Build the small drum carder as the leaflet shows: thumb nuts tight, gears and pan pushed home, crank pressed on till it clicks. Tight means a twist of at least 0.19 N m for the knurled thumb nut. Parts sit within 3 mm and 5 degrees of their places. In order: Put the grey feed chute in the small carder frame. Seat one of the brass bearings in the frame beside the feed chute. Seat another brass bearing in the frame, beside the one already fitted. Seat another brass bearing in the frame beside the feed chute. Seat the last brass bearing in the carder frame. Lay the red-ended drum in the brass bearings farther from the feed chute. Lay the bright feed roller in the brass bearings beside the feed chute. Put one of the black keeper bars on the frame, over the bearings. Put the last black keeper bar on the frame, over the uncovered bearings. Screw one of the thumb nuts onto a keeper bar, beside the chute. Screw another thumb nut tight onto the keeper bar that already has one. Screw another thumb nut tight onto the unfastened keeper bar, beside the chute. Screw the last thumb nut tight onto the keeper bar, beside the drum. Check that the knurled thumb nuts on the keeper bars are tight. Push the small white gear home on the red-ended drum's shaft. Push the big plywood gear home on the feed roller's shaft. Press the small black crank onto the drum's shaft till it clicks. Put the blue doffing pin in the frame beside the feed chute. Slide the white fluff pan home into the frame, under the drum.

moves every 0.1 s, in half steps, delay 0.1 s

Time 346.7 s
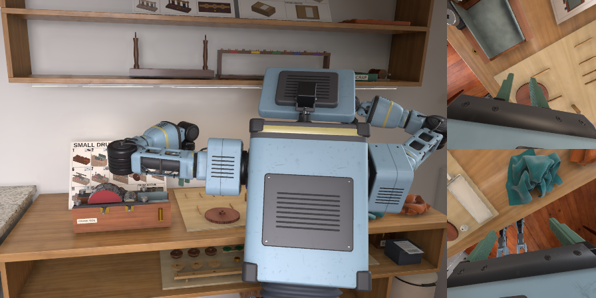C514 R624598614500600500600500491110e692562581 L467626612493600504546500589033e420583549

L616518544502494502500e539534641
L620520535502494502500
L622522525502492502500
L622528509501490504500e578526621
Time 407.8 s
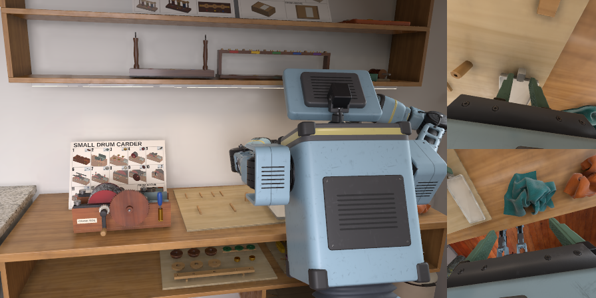C514 R634598629500600500599500515110e708562613 L560655667505597475598500521033e522600613

L498528500
L500518500
hold
hold
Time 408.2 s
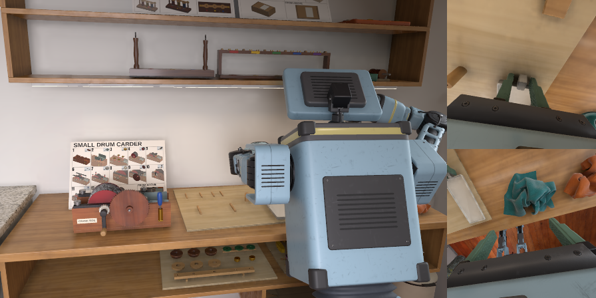C514 R634598629500600500599500515110e708562613 L559660667506597475598499521033e522603612

L500500500500500500467
hold
hold
hold
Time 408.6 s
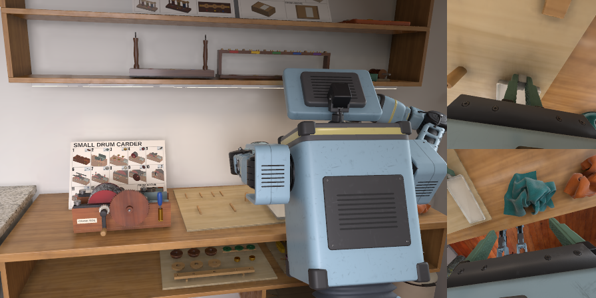C514 R634598629500600500599500515110e708562613 L559660667506597475598499521016e522603612

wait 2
L500478500
L498452498
L495424495
L490406490
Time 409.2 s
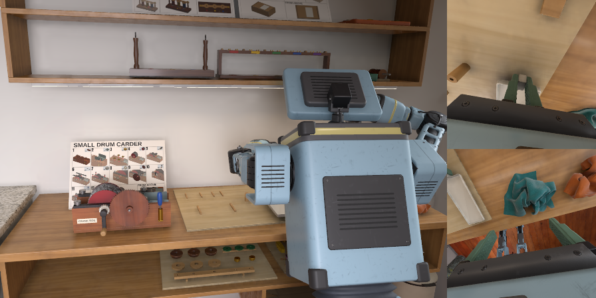C514 R634598629500600500599500515110e708562613 L559655667506597475598499521016e520601612

L481396480
L475394469e451440491
L464398459e438422483
L456404452e435418477
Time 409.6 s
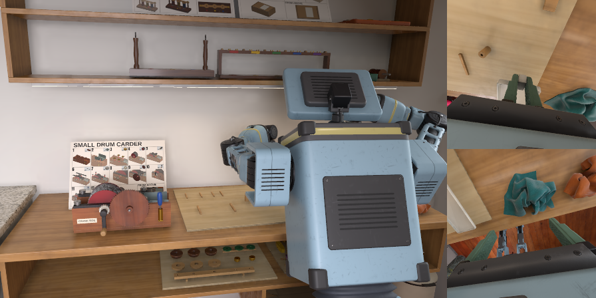C514 R634598629500600500599500515110e708562613 L556637664506597476598499521016e512590611

L452418449e434428468
L456436452e443436466
L464454459e454458470
L477468472498498500500e471480481
